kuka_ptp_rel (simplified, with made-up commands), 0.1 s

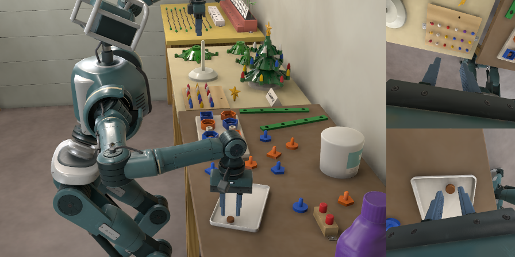R joints 122 89 -116 98 -88 96 -71, 372 -508 41, 0 0 -100, -98 17 0, 30. L joints -9 125 27 84 124 -107 10, 379 443 283, -1 0 -100, 0 -100 0, 40. Torso joints 259. Base. Camera 181 -1631 862, 7 89 -45, 100 -9 -1

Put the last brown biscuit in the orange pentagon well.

R: PTP_REL {A1 -0.67, A2 0.18, A3 -0.28, A4 0.17, A5 -0.38, A6 -1.09, A7 0.00}
